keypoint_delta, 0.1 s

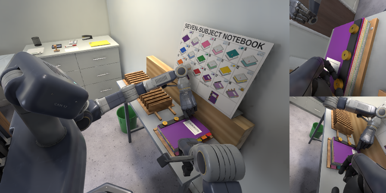R 127 479 264, 0 100 0, -1 0 100, 19, tips 17 24 106, 17 70 108, 6 44 74, -10 41 66, -21 39 60. L 228 548 559, 34 94 -5, 12 1 99, 10, tips 17 -29 107, 18 -63 108, 7 -45 63, -10 -42 56, -22 -41 52. Base. Camera 594, 0 60 80, 100 1 0

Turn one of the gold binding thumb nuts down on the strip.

R500500500500500505500500496t500500500i500500500m500500500l500500500 L500502497499499511502499502t500502500i500498500m500500500r500501501l500500500 B500500500
